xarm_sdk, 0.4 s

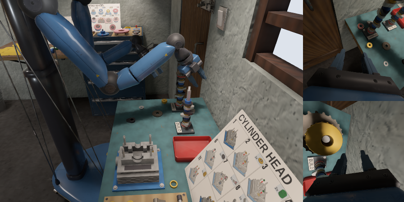R 657 -95 191, 55 12 -83, 74 40 55, 43. L 471 134 127, 56 -36 -74, -54 -84 0, 50. Base. Camera 440 -887 589, -1 84 -54, 100 0 -2
right.set_servo_cartesian([657.4, -95.2, 191.0, 146.5, 7.7, 113.3])
right.set_gripper_position(390)
left.set_servo_cartesian([471.0, 134.5, 127.0, -179.9, -42.0, -32.9])
left.set_gripper_position(456)
base.move(0.0, 0.0, 0.0)

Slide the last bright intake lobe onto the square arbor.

right.set_servo_cartesian([655.2, -95.1, 180.3, 152.0, 5.3, 114.5])
right.set_gripper_position(571)
left.set_servo_cartesian([470.8, 134.6, 126.4, -179.9, -42.0, -32.9])
base.move(0.0, 0.1, 0.0)
